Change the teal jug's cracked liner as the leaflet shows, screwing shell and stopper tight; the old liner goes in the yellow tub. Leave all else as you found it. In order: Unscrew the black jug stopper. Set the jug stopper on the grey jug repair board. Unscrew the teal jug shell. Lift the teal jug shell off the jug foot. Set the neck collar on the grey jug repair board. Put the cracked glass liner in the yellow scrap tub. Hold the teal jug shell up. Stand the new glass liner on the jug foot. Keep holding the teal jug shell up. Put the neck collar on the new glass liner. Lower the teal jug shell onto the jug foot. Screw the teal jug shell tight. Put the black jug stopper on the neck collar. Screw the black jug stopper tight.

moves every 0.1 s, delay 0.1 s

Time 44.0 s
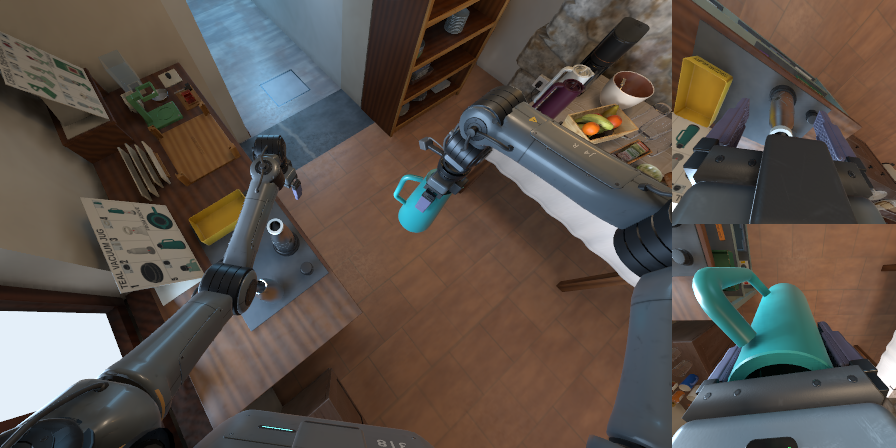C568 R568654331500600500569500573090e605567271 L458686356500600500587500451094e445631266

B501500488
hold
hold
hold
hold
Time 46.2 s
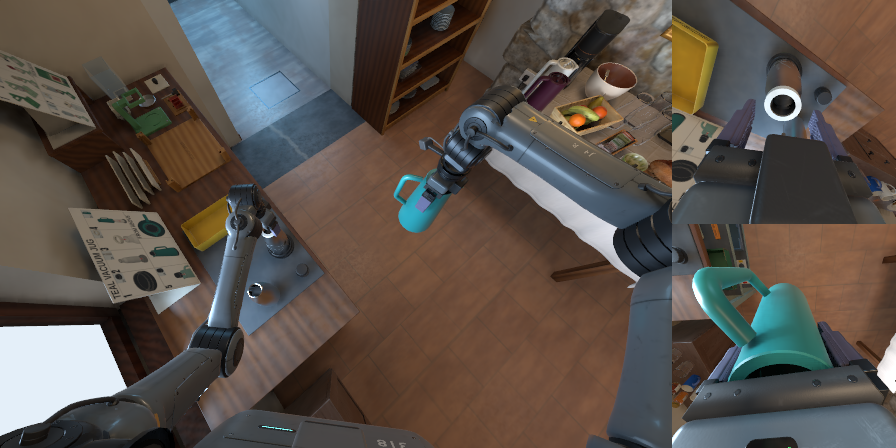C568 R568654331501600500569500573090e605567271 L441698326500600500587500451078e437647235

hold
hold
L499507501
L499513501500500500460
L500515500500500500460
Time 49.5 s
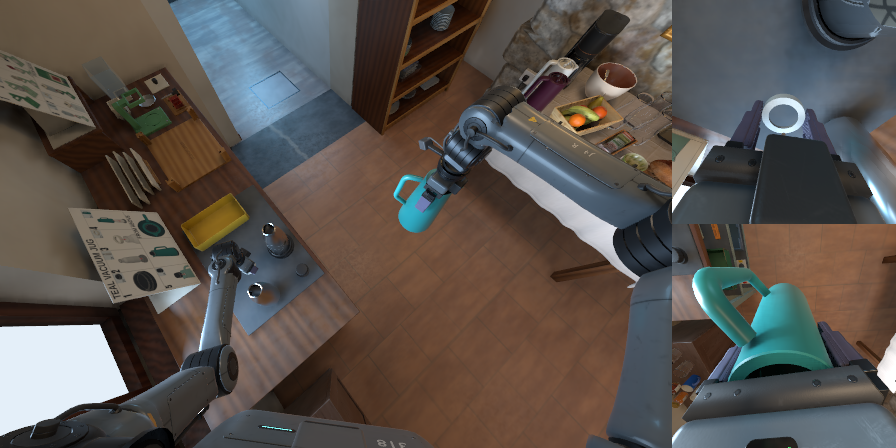C568 R568654331501600500569499573090e605567271 L413747301500600499587500451058e435649226

L499519500
L500514501500500500515
L500507500
L500502500
hold
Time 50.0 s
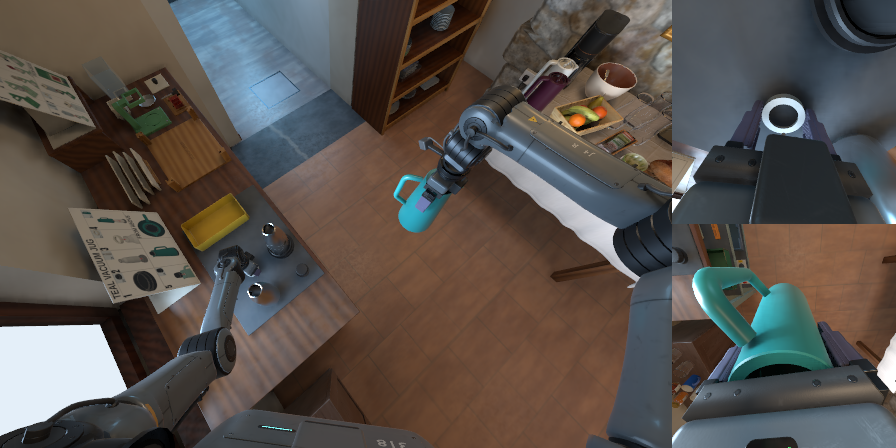C568 R568654331501600500569499573090e605567271 L412759300500600500587500451058e432647233

hold
hold
hold
hold
L500486500500500500497
L500470501502503501500
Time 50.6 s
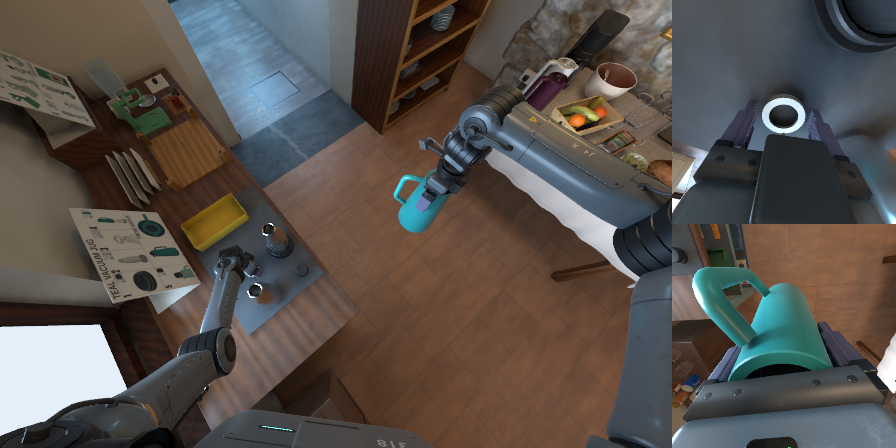C568 R568654331501600500569500573090e605567271 L412759300500600500587500451073e432647233

L500460504508515503500
L499454507514527507500
L499451510518537512500
L501451513520542517500e470495449
L503452515520543521500e456489457
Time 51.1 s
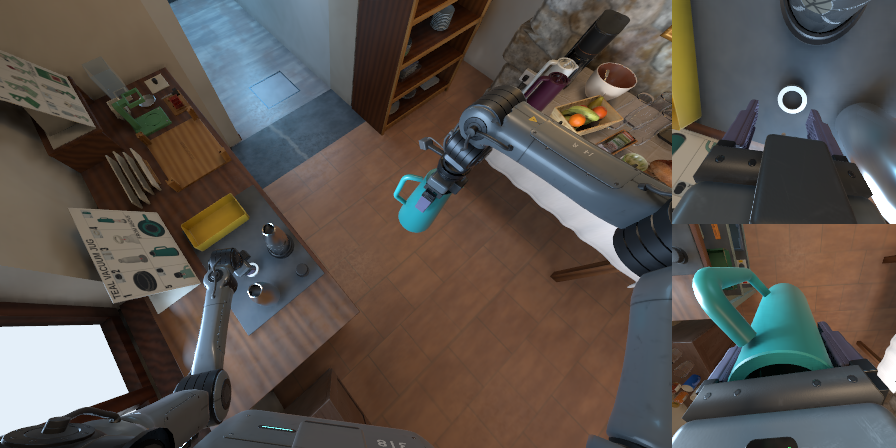C568 R568654331500600500569500573090e605567271 L412740302494599516569515429070e431649210

L507452517519542525500e444483469
L510453519517540529500e441480485
L514454519516538532500e447481500
L518456519515535536500e461486512
L521459519515532540500e478493520
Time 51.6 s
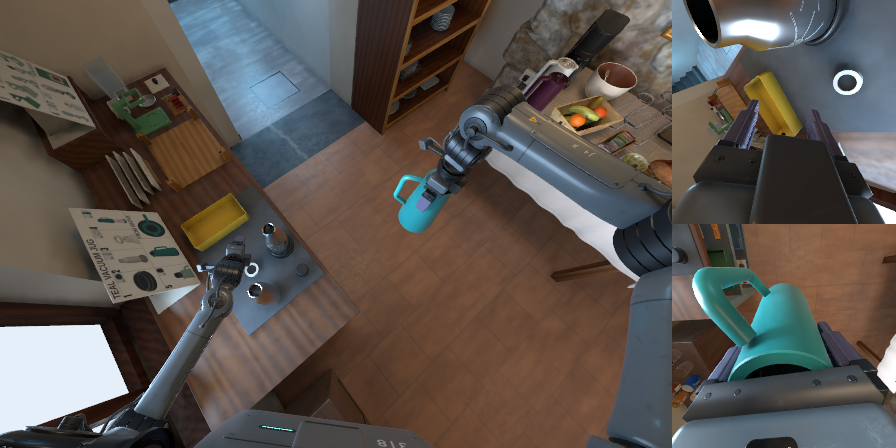C568 R568654331500600500569500573090e605567271 L415713311481579558485556418070e403641197

L528464519514528542500e499503524
L534470516513524544500
L540482510512518543500
L539493506511513539500
L532504505507508527500
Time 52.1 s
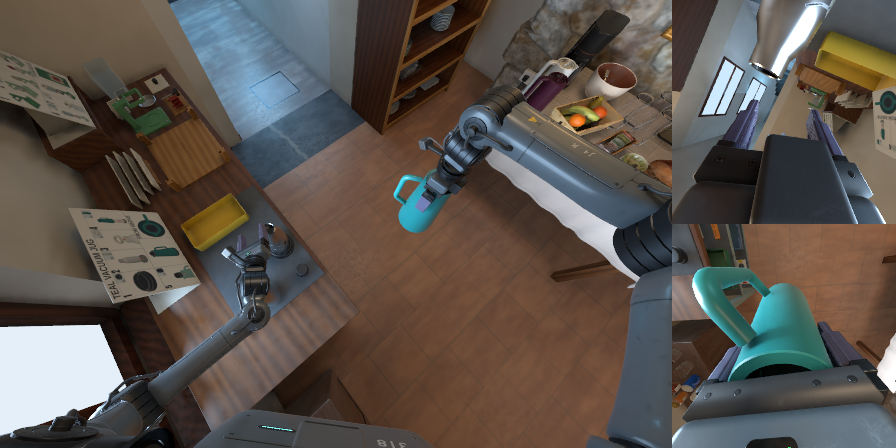C568 R568654331501600500569499573090e605567271 L433694321472538588410522462070e404643208

L518511505503504513500
L508509503501502505500
hold
hold
L500500500
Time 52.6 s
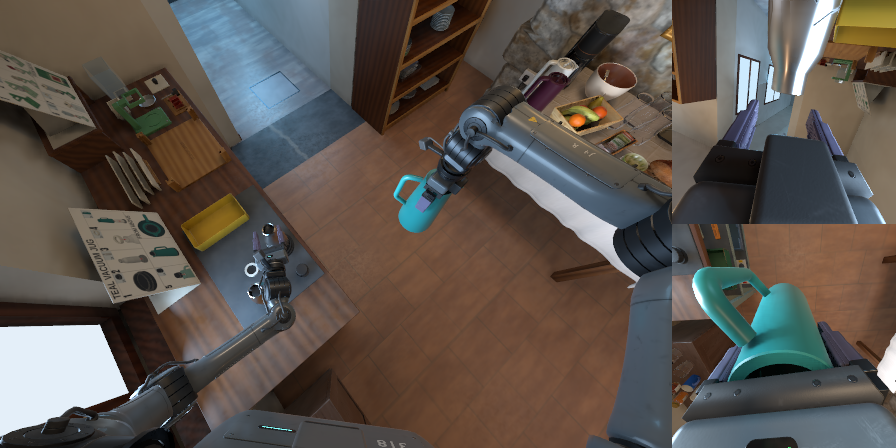C568 R568654331501600500569500573090e605567271 L442697322472524593404500471070e414647213

L500502501
L498508504
L497513507
L497516508
L497517509500499500460
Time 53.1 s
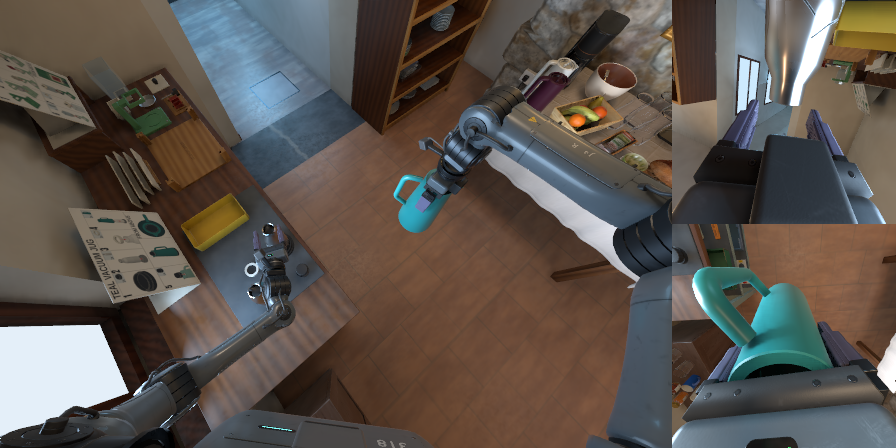C568 R568654331501600500569500573090e605567271 L442701324472524593404500471070e416647215

L497516509500499500460
L498514508500500499460
L498508504
L499502502500500500500
L500500500500500500460
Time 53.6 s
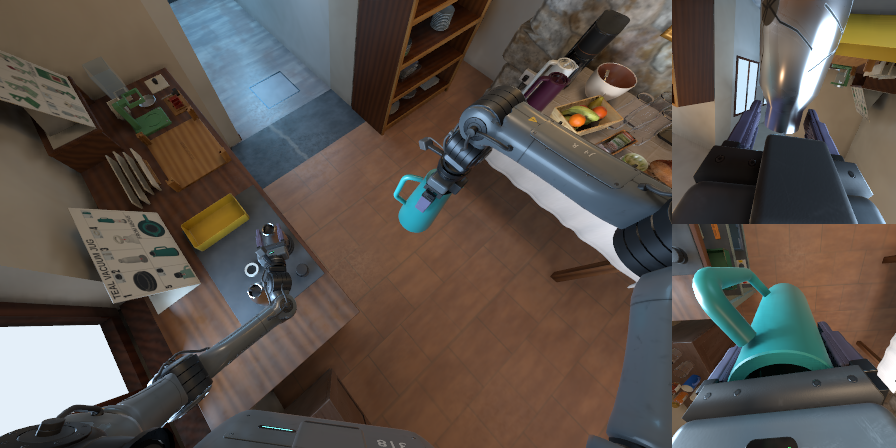C568 R568654331501600500569500573090e605567271 L440708328471524593405501470055e420648219

L501500500500500500460
L501500500500500500490
L500500500500500500490
L500500500500500500490
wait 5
L500489500
L499479500
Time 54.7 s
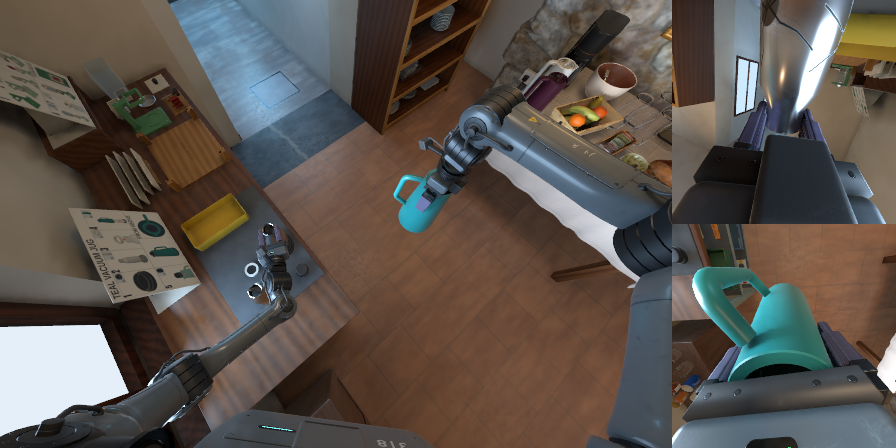C568 R568654331501600500569500573090e605567271 L440708328471524593405500470046e421648219

L492475502500500498500
L484475503500499495500
L471480505499497488500
L461485506498495479500
L457489507497492474500
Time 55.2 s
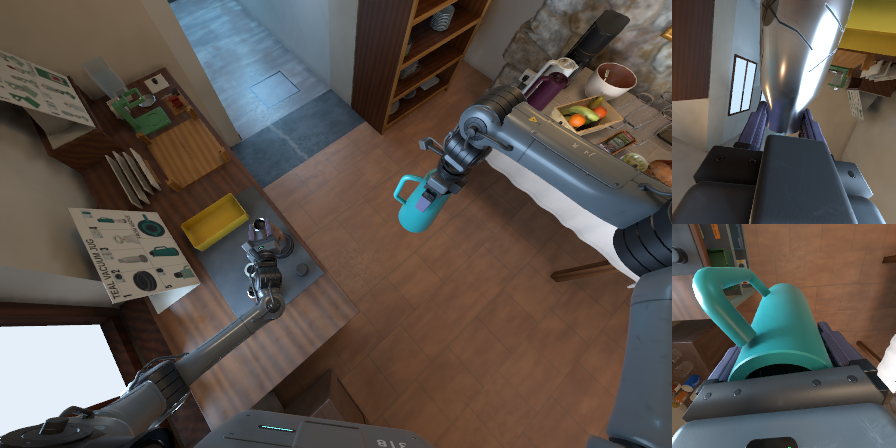C568 R568654331501600500569500573090e605567271 L433696329472529591406509468046e408645215

L459493506496490472500
L461495506496489472500
L460496505496488473500
L459497505495487473500
L460498506494486473500
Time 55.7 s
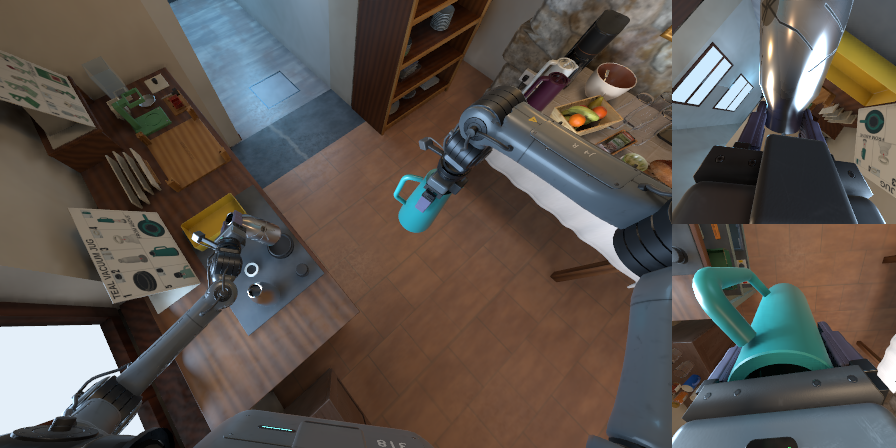C568 R568654331501600500569500573090e605567271 L413693332476548584426548452046e391636210

L460498506494484473500e496496495
L460498505494483474500e503502499
L460500504493482475500e507505506
L459500505493481476500
L460501505493480477500
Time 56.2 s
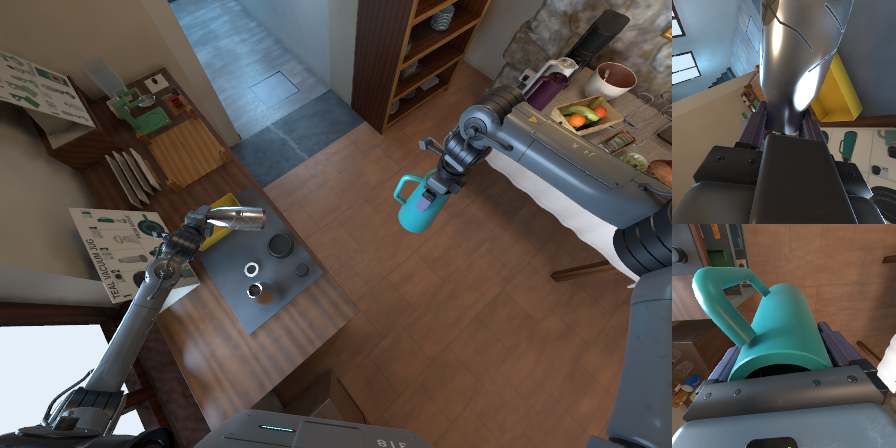C568 R568654331501600500569500573090e605567271 L388692335483570570480567428046e388634209

L460502504492479477500
L461502504491479478500
L461503505491479479500
L459506505491479482500
L460508505492481485500
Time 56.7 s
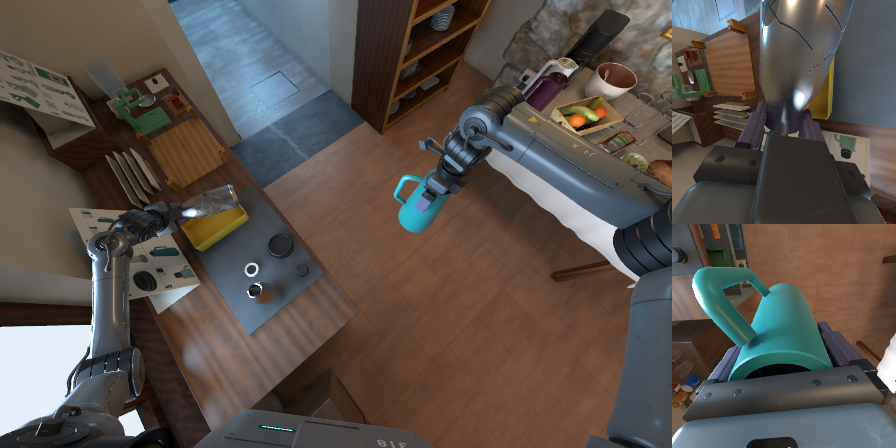C568 R568654331501600500569499573090e605567271 L365694338491585552537551422046e392636226

L469510504495488490500
L479512503498494495500
L490508501
hold
L499499500
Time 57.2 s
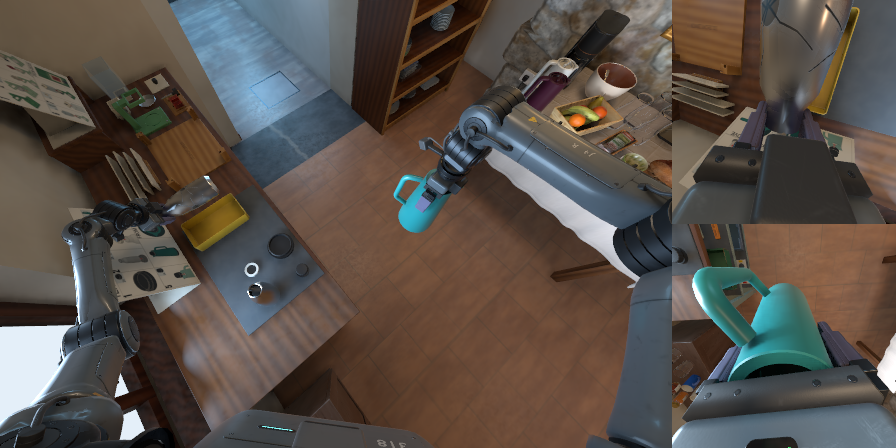C568 R568654331501600500569500573090e605567271 L351699339496590543559537428046e389630241

hold
L500499501501500499500
R500503500e500504500 L500503501e503506500
R500510500e500510500 L500509500e503512500
R500516500e500516500 L501516500e501517499
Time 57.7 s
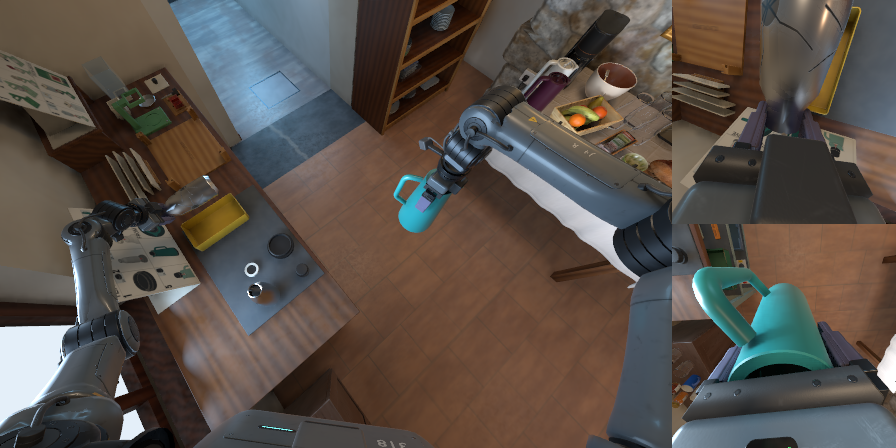C568 R568654331501600500569499573090e605568271 L350700339496590543559537428046e389630241

R500521500e500520500 L500521501e500520500
R500526500e499524500 L500526501e500521501
R500524500e500523500 L500523500e500521500
R499519501e500520500 L500518500e500521499
R499519501e500520500 L500519500501500499500e500520499
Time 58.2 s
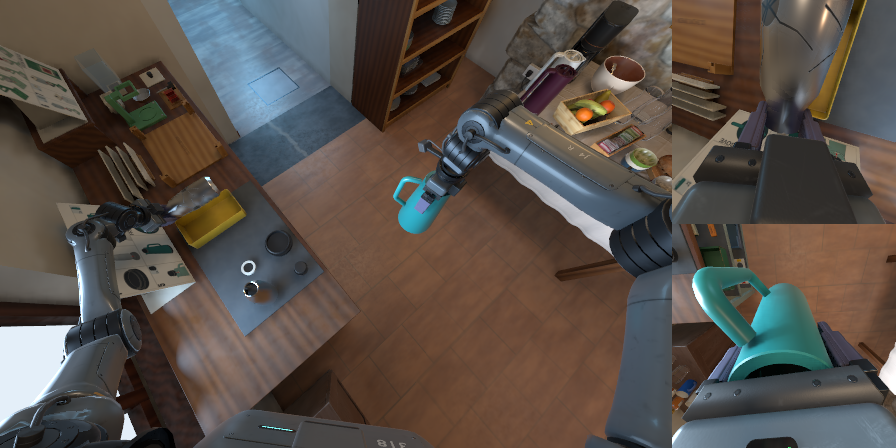C569 R564653331501600500569500573090e600567272 L347699339496590543559537428046e386629241

R500518500e500519500 L500518500e500520500
R500519500e500519500 L500518500e500520500
R500519501e500519500 L500519501e500520500
R500519500e500520500 L500519501e500520500
R500518500e500519500 L500518501e500520500
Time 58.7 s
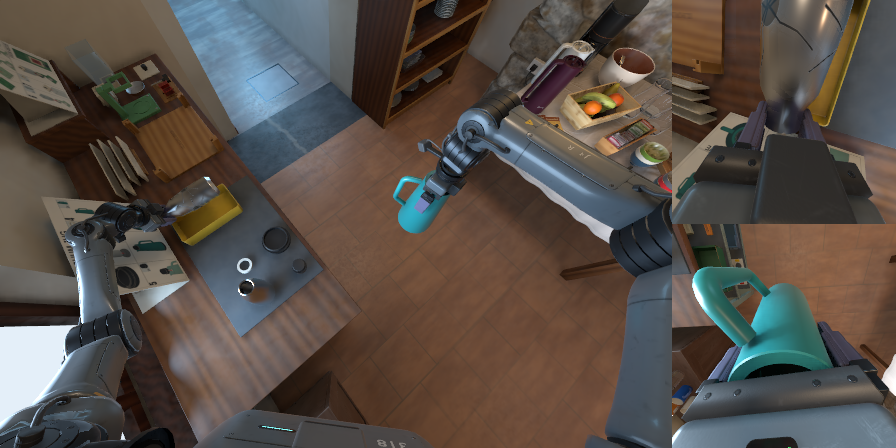C569 R564658331501600500569500573090e601571271 L347704338496590543559537429046e386633240

R500517500e500519500 L500516501e500520499
R500513501e501517500 L500512500e499520498
R500506501 L500506500e500512499
Le500503500
hold
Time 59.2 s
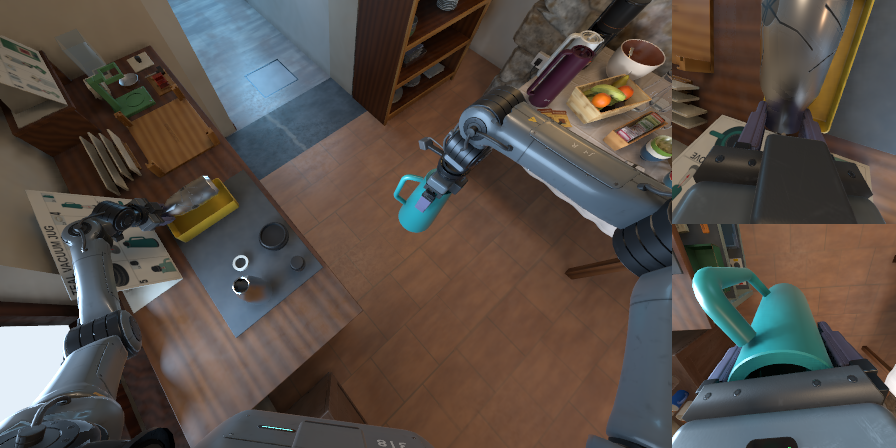C569 R569656331501600500569500572090e605569272 L351701340496590543559537428046e390632242

hold
hold
L501511501
L502522503
L502527502
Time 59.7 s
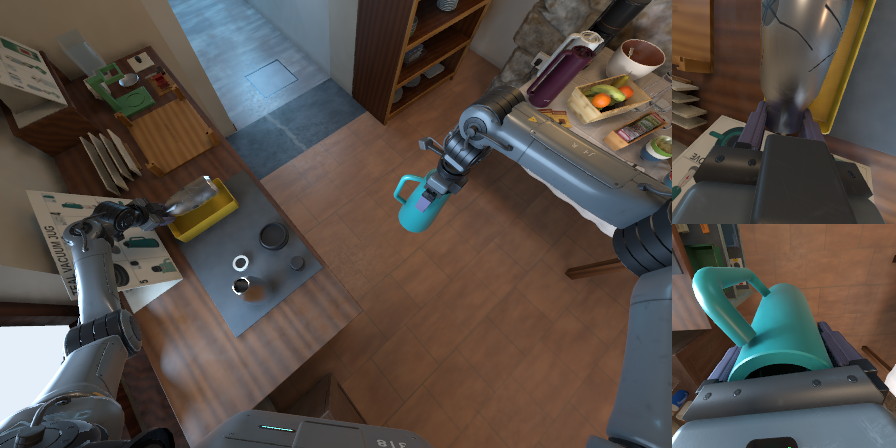C569 R569656332501600500569500572090e605569272 L351703340496590543559537428046e390632242

L500527501
L500524500
L500519500
L500515501
L500511501
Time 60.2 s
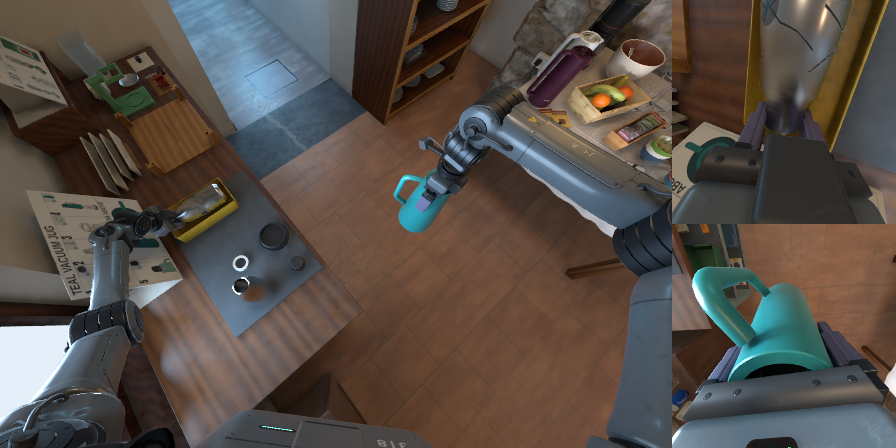C569 R569656332501600500569500572090e605569272 L352717341496590543559537428046e391630248

L500506500
hold
hold
hold
L500501500500501501516
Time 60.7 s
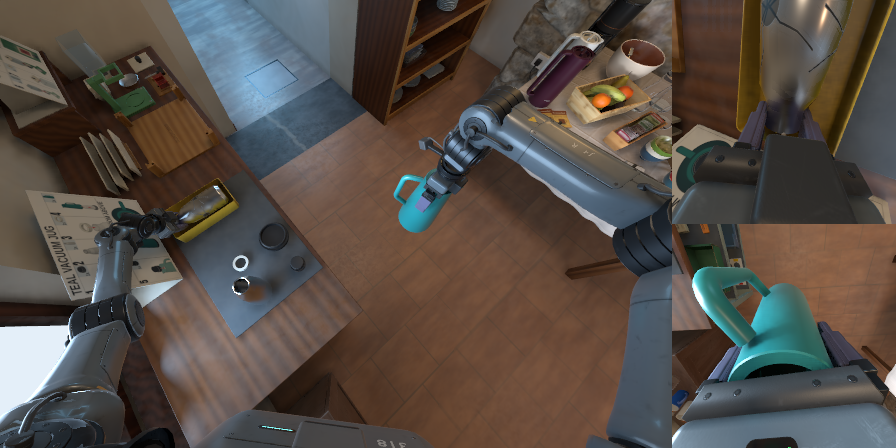C569 R569656332501600500569500572090e605569272 L352721341497590544559537428046e392629250

hold
hold
hold
hold
hold
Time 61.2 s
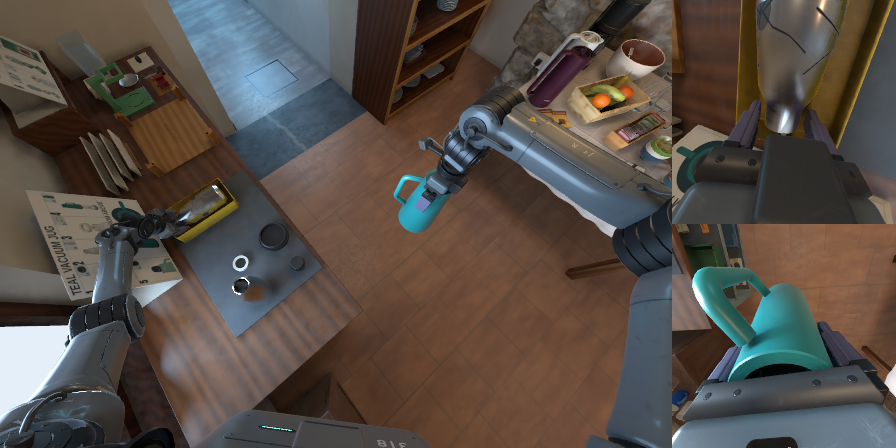C569 R569656332501600500569500572090e605569272 L352721341496590544558538428062e392629250

hold
hold
hold
L500499501
L500498501
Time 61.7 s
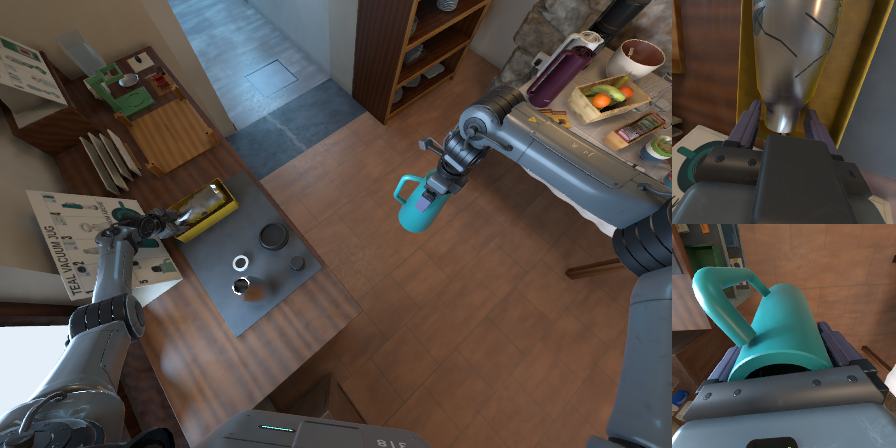C569 R569656332501600500569500572090e605569272 L352721341496590544558538428062e392629250

L500497500
hold
hold
hold
L504488497
L507476493
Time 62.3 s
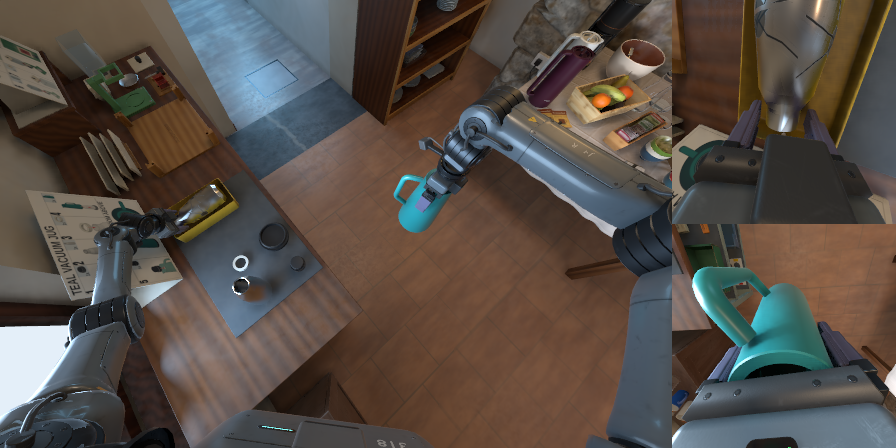C569 R569656332501600500569500572090e605569272 L352720341496590544558538428062e392630249

L507475490
L506478493
L504486497
L501496499
hold
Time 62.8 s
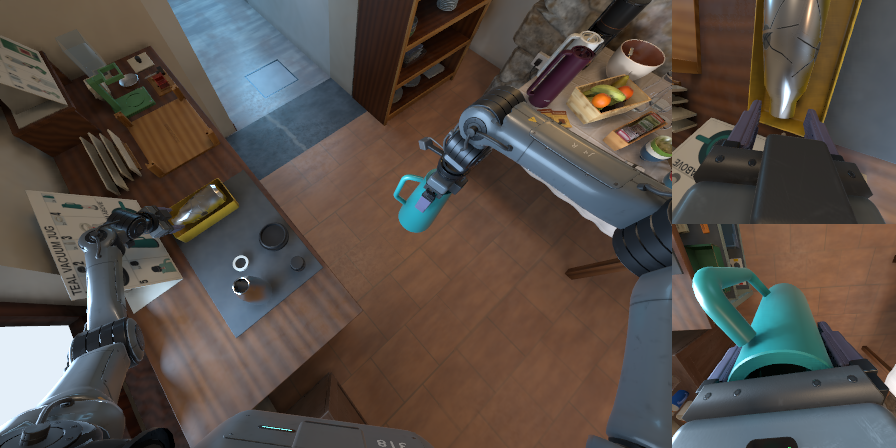C569 R569656332501600500569500572090e605569272 L355709337496590544558538428062e391634238

hold
R500499500
R500495500e500496500 L500496500e503498501
R500489500e500489500 L500489500e503492501
R500482500e500482500 L501483501e501484501
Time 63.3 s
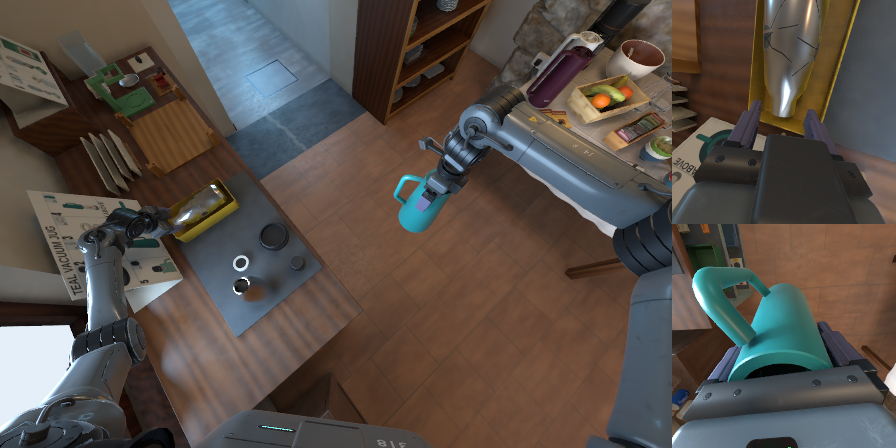C569 R569655332501600500569500572090e605569272 L355708337496590544558537428062e392634238

R500477500e500479500 L500477501e500480500
R500473501e500477500 L500474500e499479500
R500475501e500477500 L500476499e499479500
R500478500e500478500 L500479500e500479500
R500479500e500479500 L500480500e500479501
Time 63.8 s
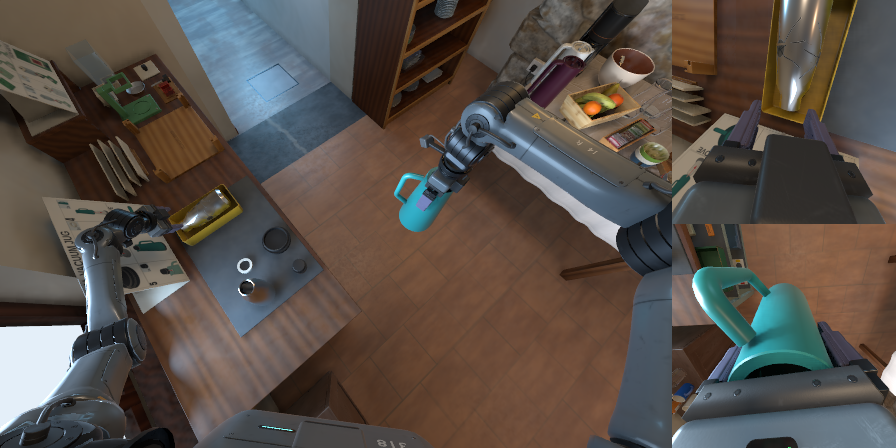C569 R564652331501600500569500573090e601568271 L350705335496590544559538428062e388634236

R500478500e500479500 L500479500e500479501
R500479500e500479500 L500479500e500479501
R500480500e500479500 L500480500e500479501
R500480500e500479500 L500480500e500479501
R500482500e500481500 L500482501e500479501
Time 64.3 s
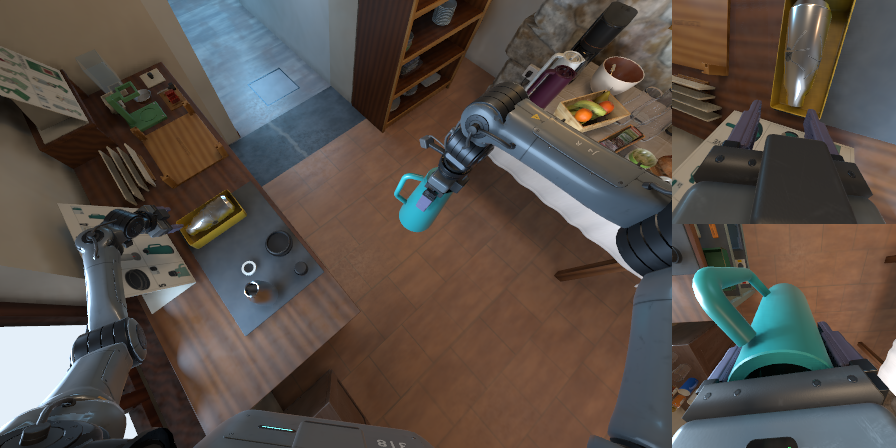C569 R564649331501600500569500573090e601564271 L350701336496590544558538428062e387630237

R500488500e499485500 L500488501e500482502
R500495500
hold
hold
L500499500
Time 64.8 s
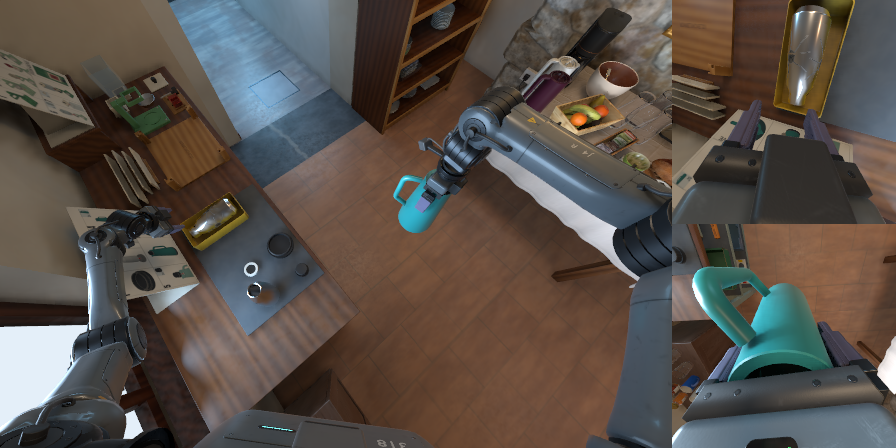C569 R566657328501600500568500573090e603570269 L352710332496590544559538428062e390636234

hold
L503499500499499500507
L515498500499496498500
L529497499497491496500
L541497495494481491500
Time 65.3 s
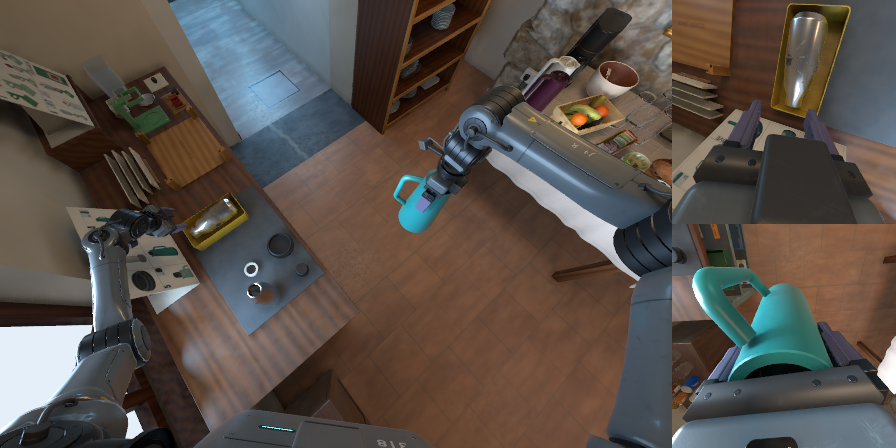C569 R566657328501600500568500573090e603570269 L356709332496591542563535431068e391637233

L548494492491471487500
L552494487489466487500
L553494484489463488500
L552494479488462489500
L550494474487461491500
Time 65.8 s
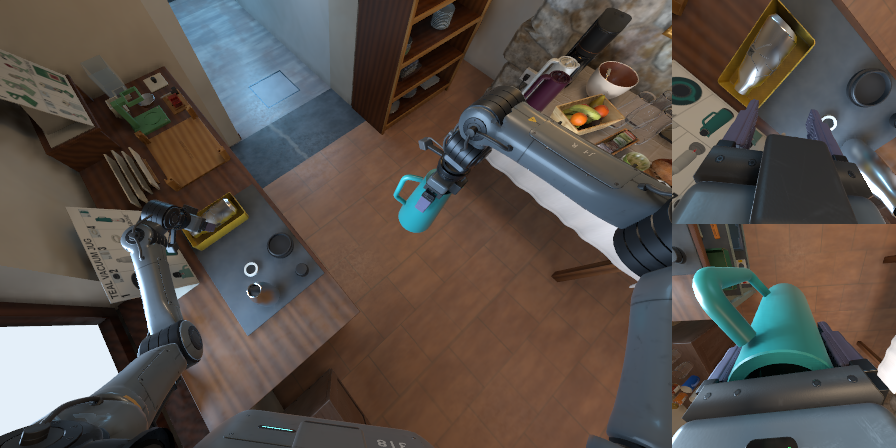C569 R566657328501600500568500573090e603570269 L383706325497597523597508477069e413647232

L549494471487461493500
L547495467488463495500
L544495465491471497500
L542495463493480498500
L539496460496490499500
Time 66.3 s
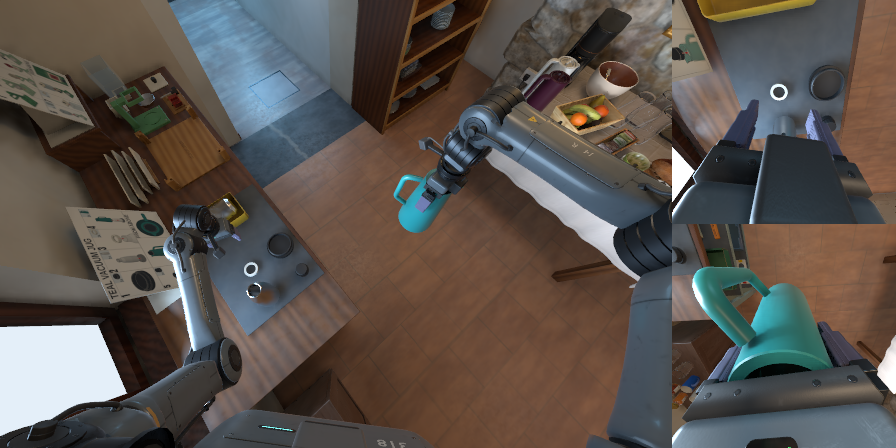C569 R566657328501600500568500573090e603570269 L409702308499600502592500539069e434652223

L536497458
L532498455
L528499454
L524502453
L520505455
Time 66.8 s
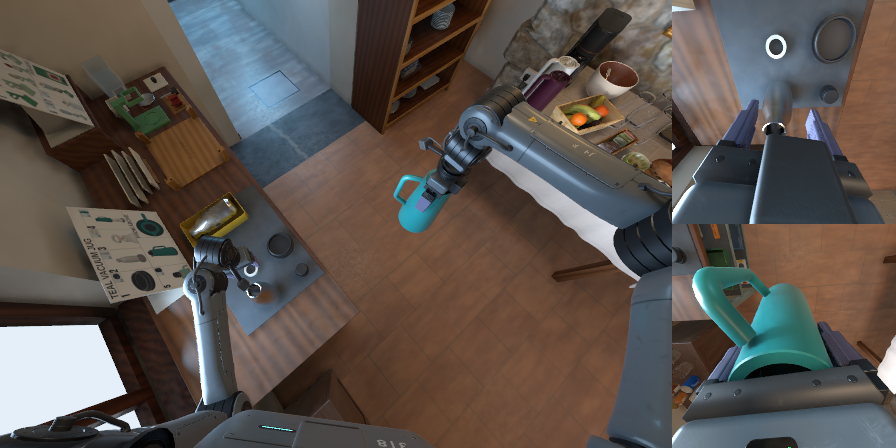C569 R566657328501600500568500573090e603570269 L426701286500600500590500544069e444651199

L514509465
L507510477
L503506490
L501502497
hold
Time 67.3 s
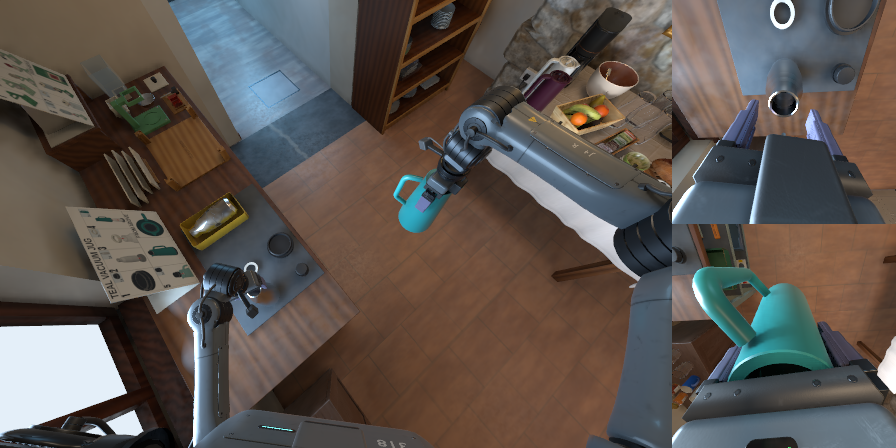C569 R566657328501600500568500573090e603570269 L432705269500600500590500544069e443647181

hold
L500510501
L499520502500500500460
L499522501500500500460
L499519500500500500460
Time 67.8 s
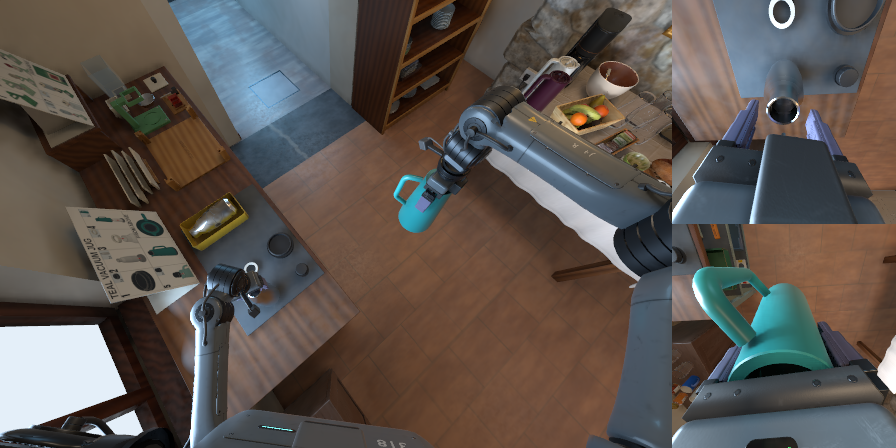C569 R566657328501600500568500573090e603570269 L432710270500600500590500544069e441647181

L500512500
hold
L501500500500500500460
L500499500500500500460
L500500500500500500490
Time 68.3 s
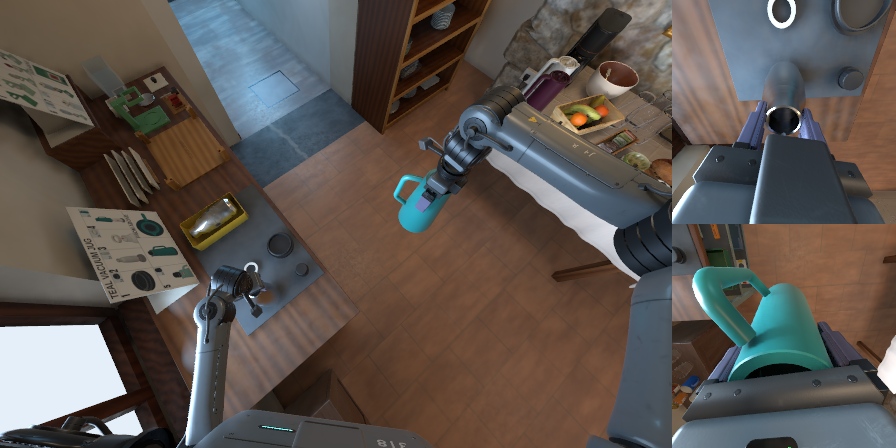C569 R566657328501600500568500573090e603570269 L432715270500600500590500544047e438648182

L500500500500500500490
L500500500500500500490
hold
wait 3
L500489502
L501478507500498500500
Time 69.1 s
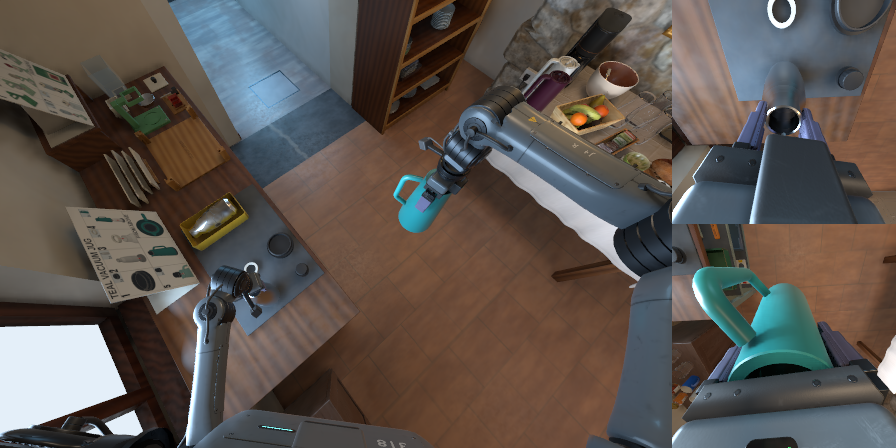C569 R566657328501600500568500573090e603570269 L432715270500600500590500544047e438648181

L503474521500495500500
L504475534500491500500
L505477543501488500500
L506482545501487500500
L506486546500487500500
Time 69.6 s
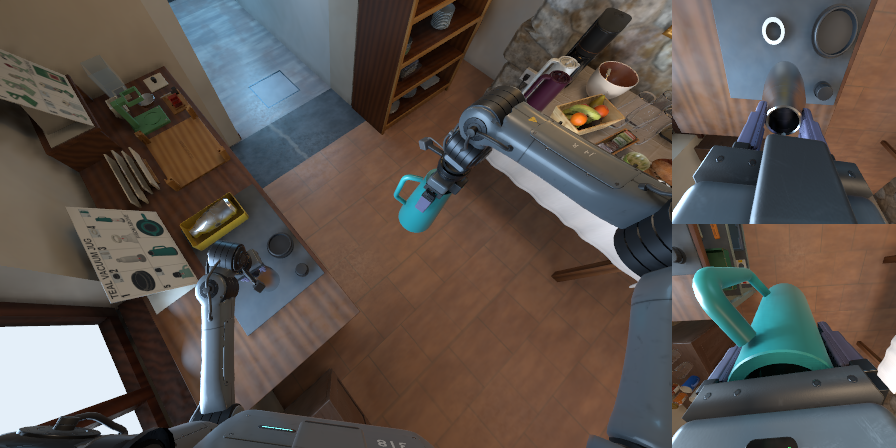C569 R566657328501600500568499573090e603570269 L434701285500600500582500557047e442651194

L505488546500486500500
L506490547501486500500
L506494547501487500500
L506499546501488500500
L505503542501489500500
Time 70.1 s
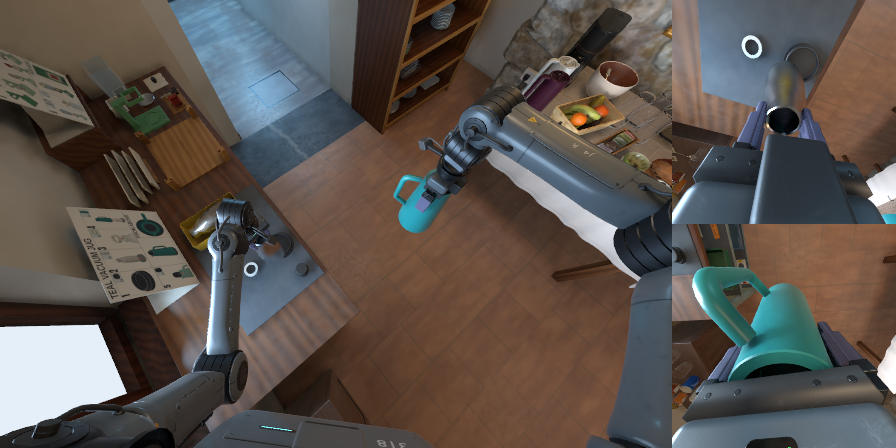C569 R566657328501600500568499573090e603570269 L437697311500600499564500577047e438652219

L504508529500493500500
L502511517500497500500
L501508507
hold
hold
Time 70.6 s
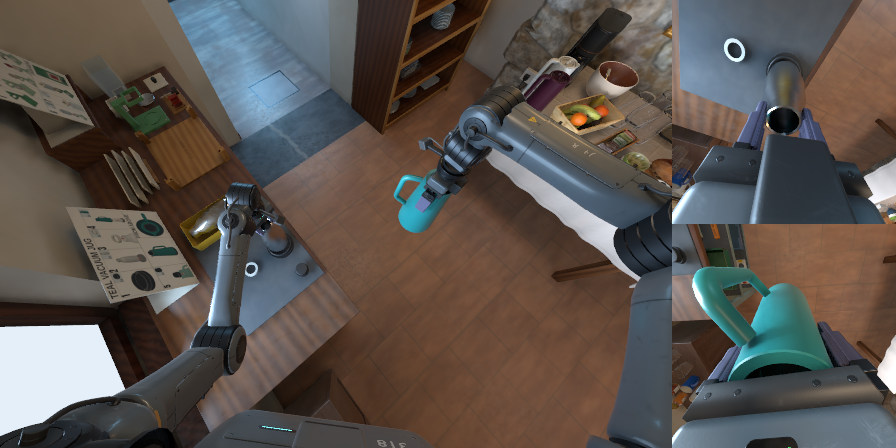C569 R566657328501600500568500573090e603570269 L439701323500600499557500582047e437650233

L500506500
L500513499
L500514499
L500512500
L500511500
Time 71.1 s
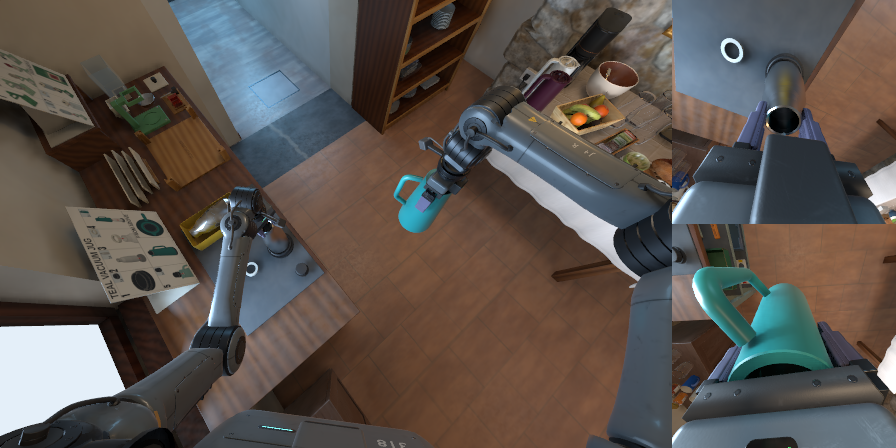C569 R566657328501600500568500573090e603570269 L439706322500600500557500582047e436650232

L500511500
L500506500
hold
hold
L500501500500500500515
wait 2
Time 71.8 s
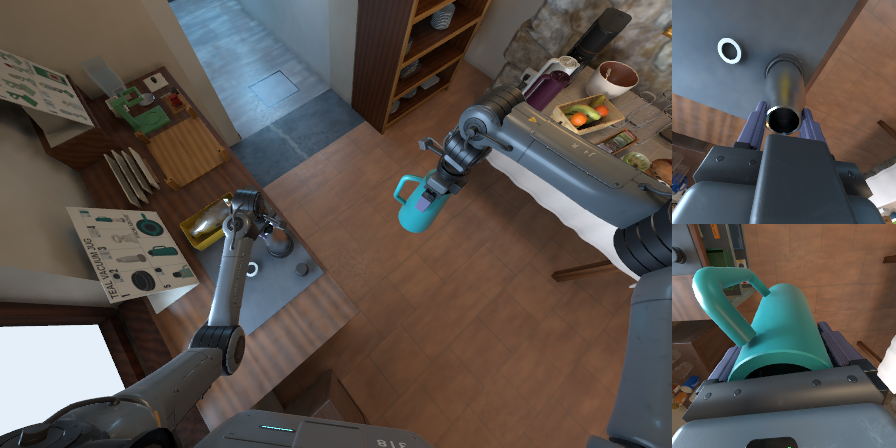C569 R566657328501600500568500573090e603570269 L439710322500600499557500582047e436650232

hold
hold
hold
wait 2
L500487500
L499476501500500500516
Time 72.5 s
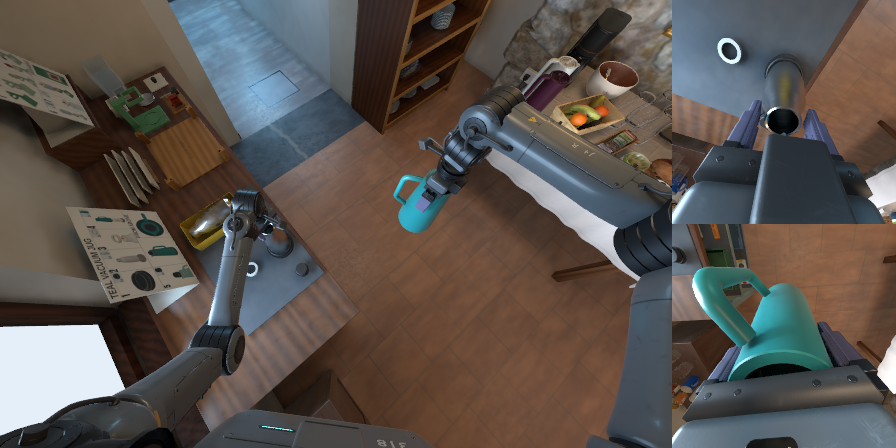C569 R566657328501600500568500573090e603570269 L439710322500600499557500582062e436650232

L493477503
L485485505
L472498508
L460511509
L456522502
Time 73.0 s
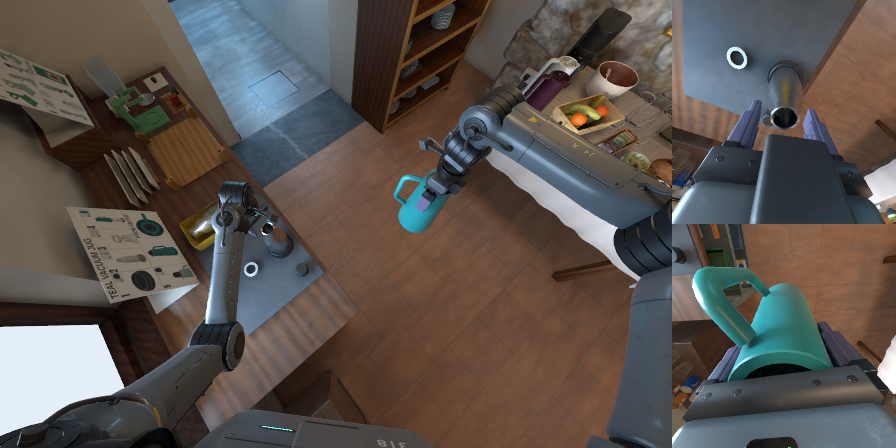C569 R566657328501600500568499573090e603570269 L432702325500600499557500582062e435649234

L459530495
L467536486
L474538479
L482541472
L489541469e492505477
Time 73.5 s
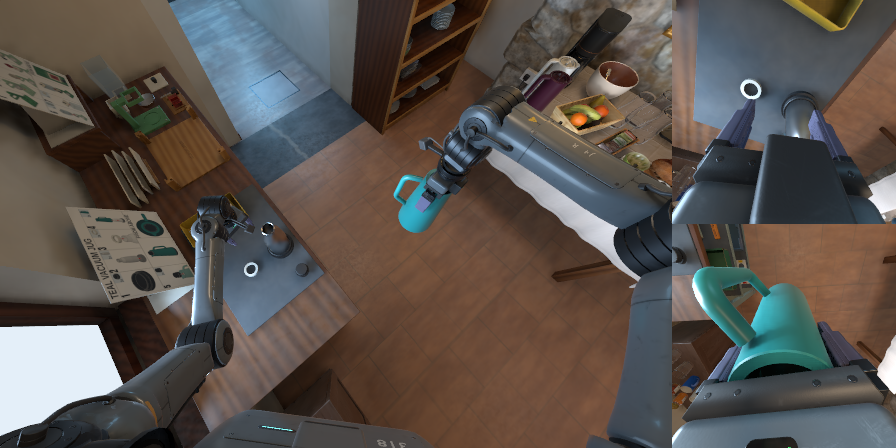C569 R566657328501600500568500573090e603570269 L411719320501600499557500582078e429649233

L496540467e493504475
L499540467
L504541468
L505540472
L505534481501500500500
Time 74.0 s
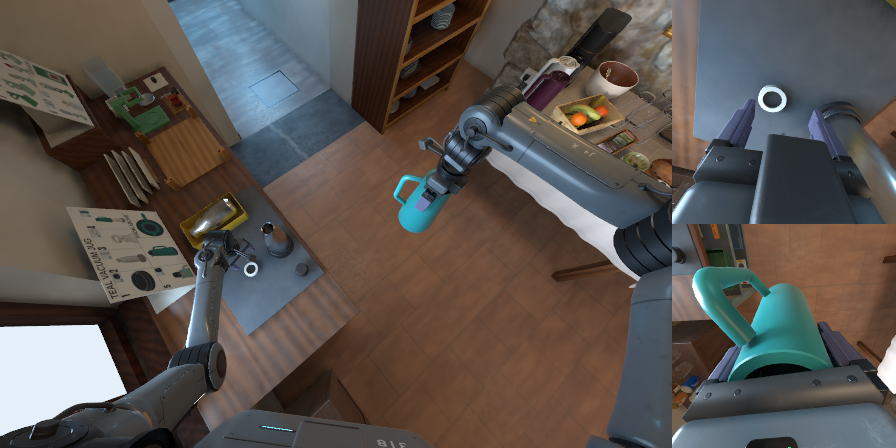C569 R566657328501600500568500573090e603570269 L409742302500600499557500582078e426651221

L503525491
L501513497
hold
hold
L500507500
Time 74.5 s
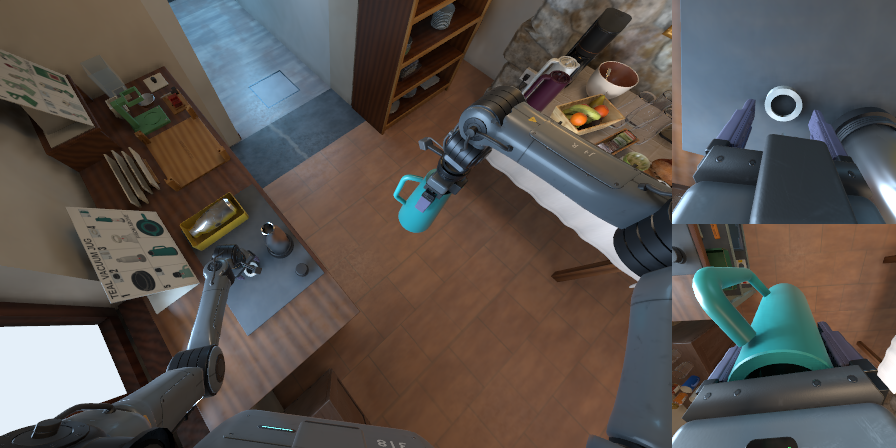C569 R566657328501600500568500573090e603570269 L410753296500600500557500582078e426651221

L500514500500500500460
L500515501500500501460
L500513500500500501460
L500507500500500500460
L499502500500500500460
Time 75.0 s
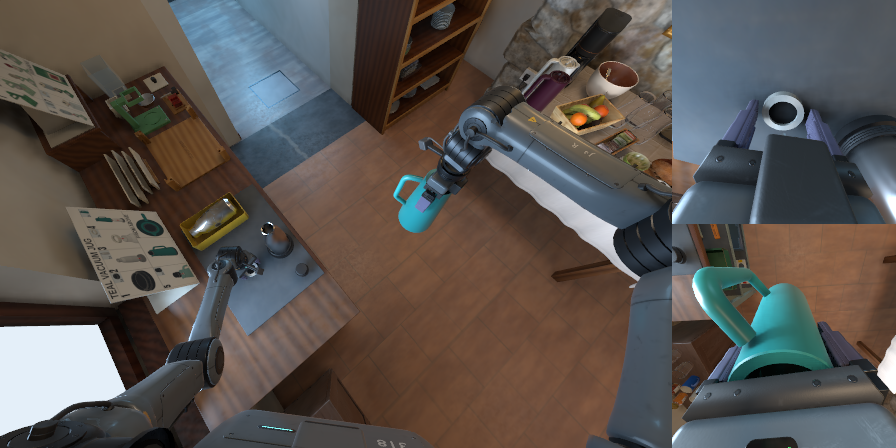C569 R566657328501600500568500573090e603570269 L410759296500600500557500582070e425651225

L499500501500500500490
L499500500500500500490
L500500500500500500490
hold
hold
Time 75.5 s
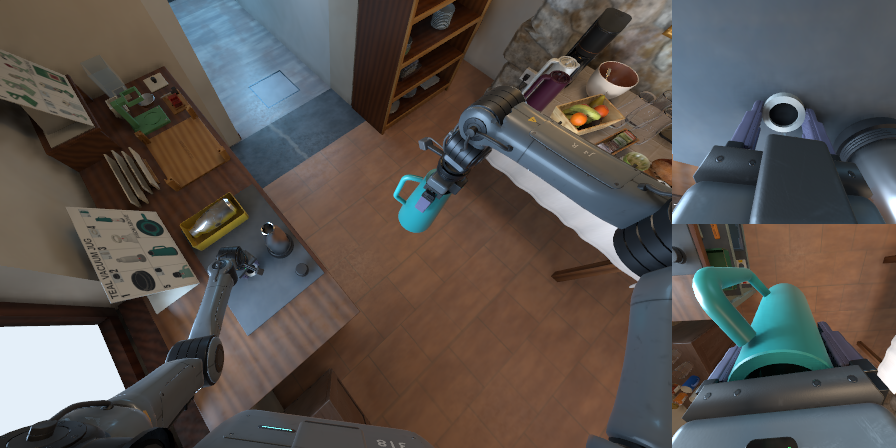C569 R566657328501600500568500573090e603570269 L410760296500600500557501582057e425651226

hold
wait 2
L500488500
L500473501
L501462501
L503455502
